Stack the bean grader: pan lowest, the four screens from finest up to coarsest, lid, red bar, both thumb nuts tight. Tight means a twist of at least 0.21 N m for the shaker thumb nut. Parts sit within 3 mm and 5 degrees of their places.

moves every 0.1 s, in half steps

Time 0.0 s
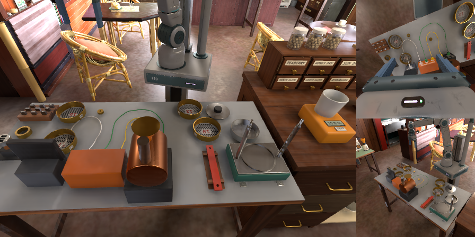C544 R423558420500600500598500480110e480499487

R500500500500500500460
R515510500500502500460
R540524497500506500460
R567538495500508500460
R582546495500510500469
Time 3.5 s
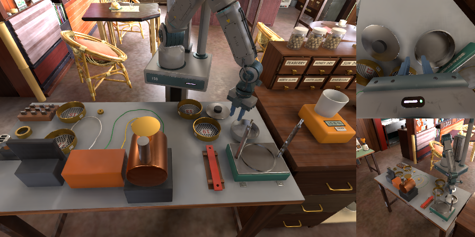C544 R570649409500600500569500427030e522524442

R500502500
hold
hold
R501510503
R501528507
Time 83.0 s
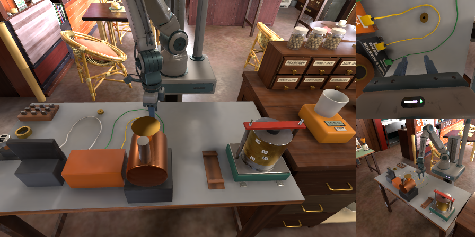C544 R477635395500600499509501600045e457512451

R407536546502504501500
R413542544502504501500
R419550540500504500500
R435554532
R459554520e466528484
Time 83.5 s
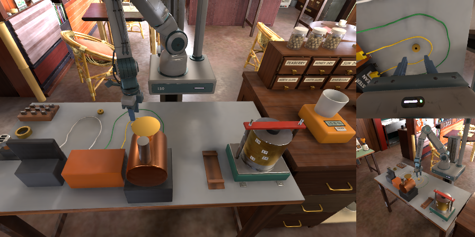C544 R456648405501600500512500599045e447517456

R481542509e478522480
R492520503e492510488
Re502500496
hold
hold
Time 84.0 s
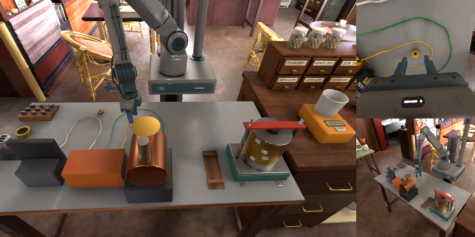C544 R455652406500600500512500599045e444520453

R498516499
R498534499
R499542497
R501538498
R502530501
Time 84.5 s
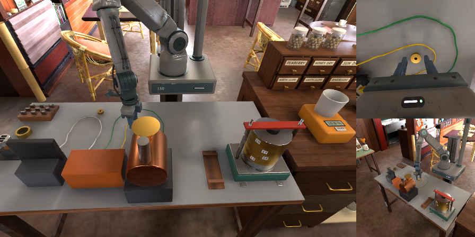C544 R455661406500600500512500599045e442524446

R500522500
R499512502
hold
hold
R500498500499502502460
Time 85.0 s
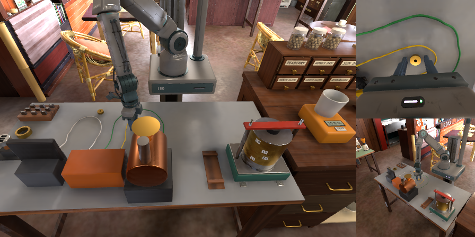C544 R455663406500600500512500599045e442526444

R501500498500502500460
R501500498500500500460
hold
hold
hold
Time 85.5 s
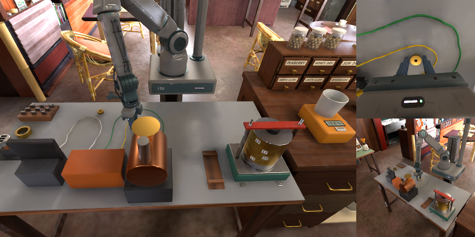C544 R455663406500600500512500599028e442526443

R499500502500500500464
hold
R500496500
R500484500
R500468500e499484530
R502450501e503476545
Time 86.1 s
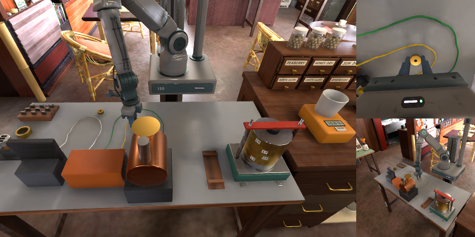C544 R455660406500600500512500599028e442524447

R500442500
R500462500
R500486500
hold
hold
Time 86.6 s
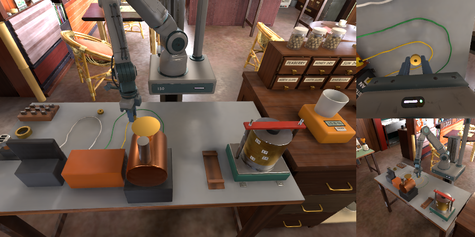C544 R454652406500600500512500599028e444519454

R517476496500496500500
R536454491500490500500
R564448485500486500500
R586454479500482500500
R597460475503478499500
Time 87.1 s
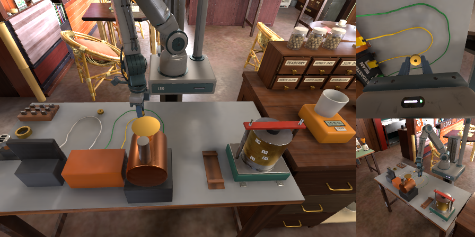C544 R467642403499600499502501600028e452514455

R599464476501476498500
R599464476500476500500e529492482
R599462476500476500500
R599460476501478498500
R597458475501478498500
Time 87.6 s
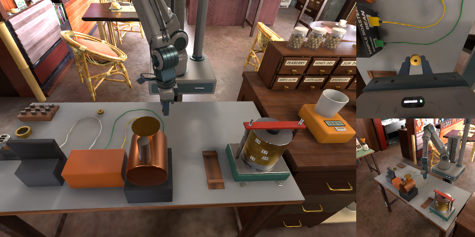C544 R494631396500600500480500598028e461511450

R596456477500476500500
R597456475500476500500
R597458475500478500500
R597458475501478498500
R597458475499476497500
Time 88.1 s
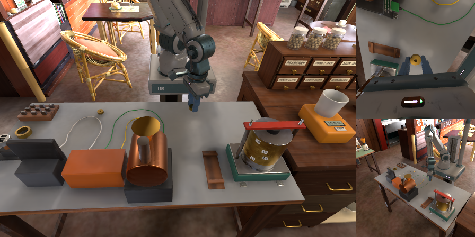C544 R521619390499600500459499591028e470511442

R597458475498476499500e527516455
R597458475500478500500e531520450
R597458475500478500500
R597458475500476500500
R597458475500476500500
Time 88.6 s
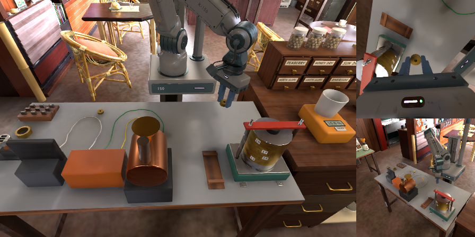C544 R548608383499600500440499580028e480516429

R596462470499478497500
R597468469499478497500
R600472467500476500500
R601478464500476500500
R600482461498476499500e578552452
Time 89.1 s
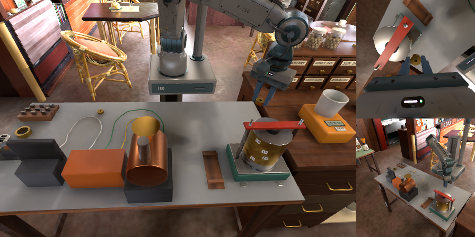C544 R575599374500600501424499565028e498526416

R598484460498476499500
R595488459498478499500
R592492460500480500500
R578492467498482499500
R558496474498486499500
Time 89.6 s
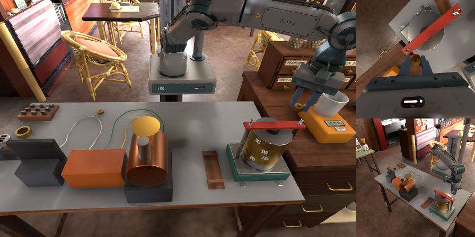C544 R600596364499600501413499548028e523541408

R530496484
hold
R500498500
hold
R499500497
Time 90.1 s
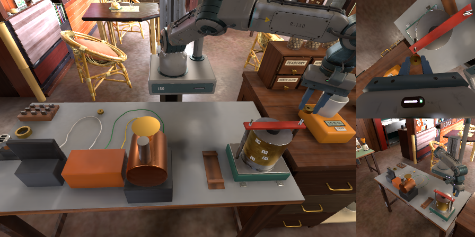C544 R604596363500600500411500546028e529544408

R494502489
R490504483
R492508484
R496512490
R497514497
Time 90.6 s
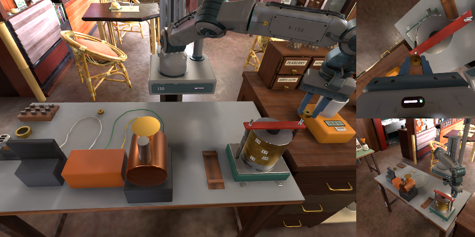C544 R602598359500600500411500546028e528545407

R498516499
R498516499
R500518500
hold
hold
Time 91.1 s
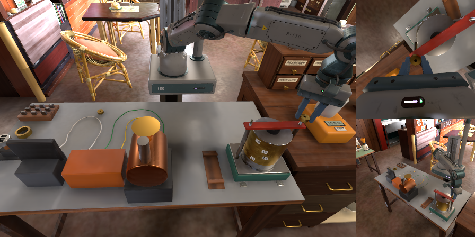C544 R602602359500600500411500546028e528546406

hold
R499500502
hold
R500504500
R500512500
R500516500
R498514499
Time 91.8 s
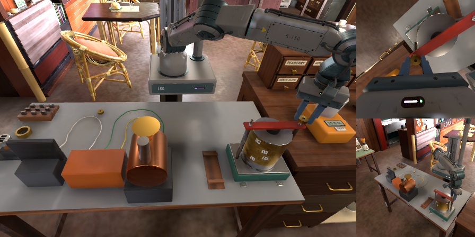C544 R602604359500600500411500546028e527547406

R498508499501522498500
R500504500501562498500e500498500
R500502500500592500500
R500502500500602500500
R500502500500604500500
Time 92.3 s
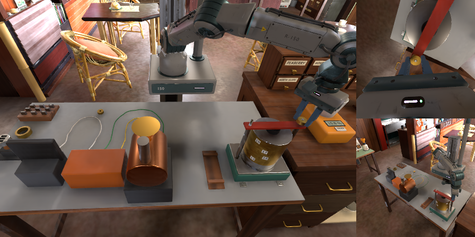C544 R602605359500600500452500588028e528545407

R500502500499602502500e507490509
R501502498499602502500
R501502498500602500500
R501502498498602499500
R501502498499604502500
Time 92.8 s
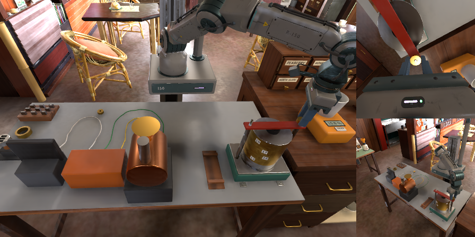C544 R602605359500600500545500589028e530542410

R499502497499604502500e509494510
R499502497497602501500
R499502497497602501500
R499502497497602501500
R499502497499604502500
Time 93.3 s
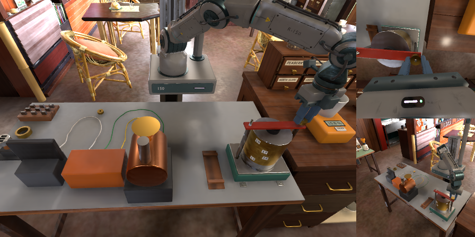C544 R602605359500600500599500514028e533539414

R499502497499604502500
R499502497499602502500e509494510
R499502497499602502500
R499502497499602502500
R499502497499602502500
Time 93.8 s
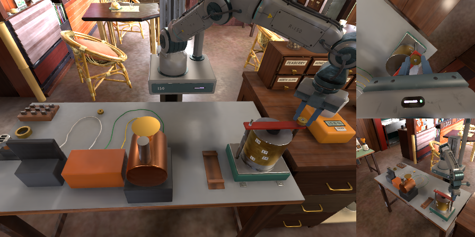C544 R602606359501600500567500426028e536537417

R498502499499580502500
R498502499499540502500
hold
hold
R498502499499498502514
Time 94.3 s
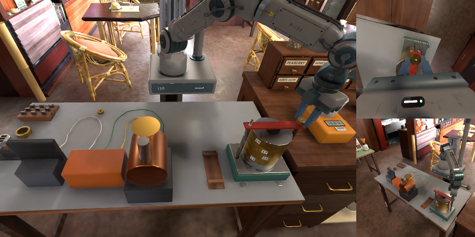C544 R602606359501600500536500407028e538536419

hold
hold
hold
R500498500500492500500
R500500500500458500500
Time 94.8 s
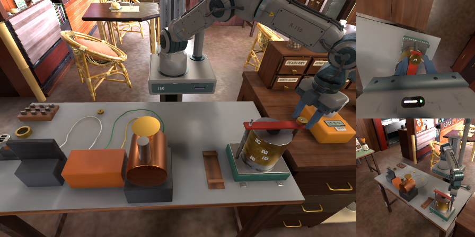C544 R602606359500600500539500408042e538536419

R500500500500420500500
R500500500502400501500e483512482
R498500499502396501500
R498502499501398498500
R500500500501398498500
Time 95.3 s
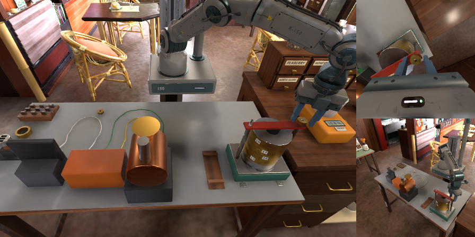C544 R602606359500600500595500470042e534538415

R500500500500398500500
R500502500500398500500
R499502502500398500500
R500500500500398500500e487516484
R500500500502396501500
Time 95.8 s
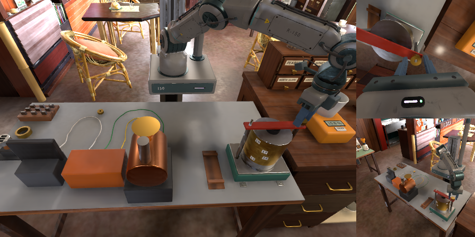C544 R602606359500600500579500561042e531541412

R500502500502396501500
R500502500500398500500
R500500500500398500500
R500500500500398500500
R500502500500398500500e489514485
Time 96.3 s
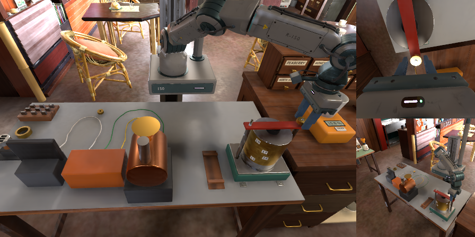C544 R602607359500600500494500600042e529544409

R500500500500398500500
R498500499500398500500
R499500502502398501500
R502500501502396501500
R501502498501396498500e492516488
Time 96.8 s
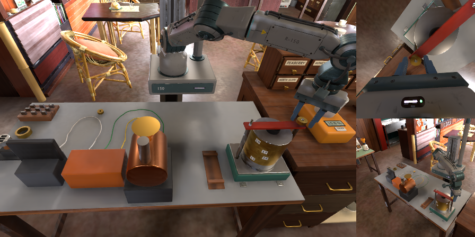C544 R603607359500600500414500551042e528547406

R498502499501404498500
R498500499500442500500
R501500503500480500500
hold
R500500500500500500460
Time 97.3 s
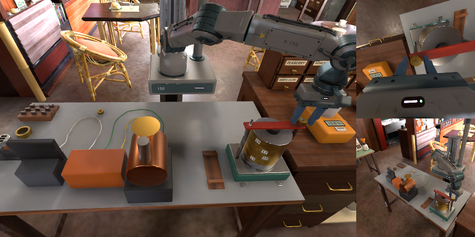C544 R602607359500600500400500508042e526549404

R500498500500500500460
R500500500500500500467
hold
R500500500500508500500
R500500500500544500500
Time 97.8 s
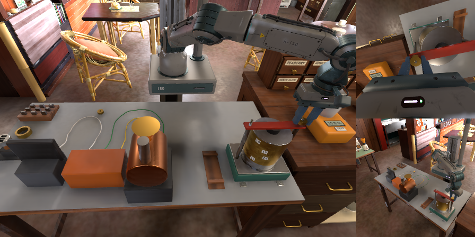C544 R602607359500600500401500510028e526549404

R500500500500584500500e502492505
R502500501498604499500
R502500501498606499500
R502500501500606500500
R502500501500606500500e508492507
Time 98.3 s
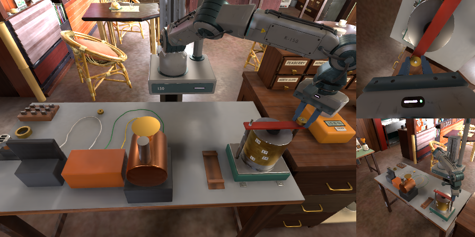C544 R602607359500600500446500584028e528545407

R503500499500606500500
R503500499500606500500
R503500499500608500500
R503500499500608500500
R503500499499606502500e510492513
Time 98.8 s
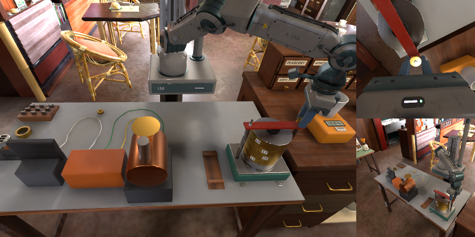C544 R602607359500600500543500590028e530542410

R501498498499606502500
R501498498498606499500
R501498498498606499500
R501498498497606501500
R501498498497608501500e511492511
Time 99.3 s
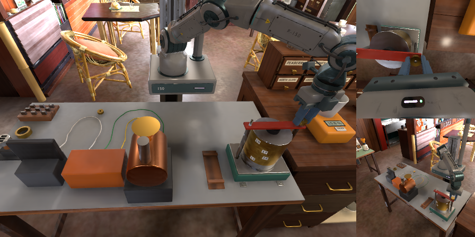C544 R602607359500600500599500513028e533539414

R501498498499608502500
R501498498499606502500
R501498498497606501500
R501498498497606501500
R501498498499606502500
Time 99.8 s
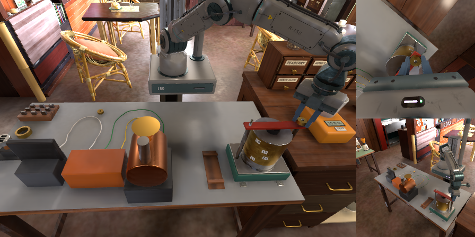C544 R602607359500600500564500423028e537537417

R501498498499600502500
R500498500500562500500
R500498500500522500500
hold
hold
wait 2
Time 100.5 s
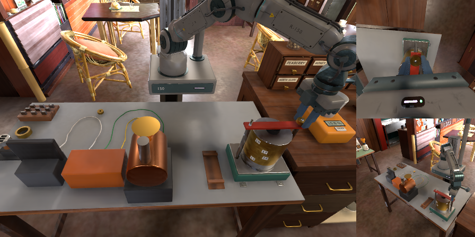C544 R602607359500600500522500402028e539536419

R500498500500500500514
hold
hold
hold
R498500499500476500500
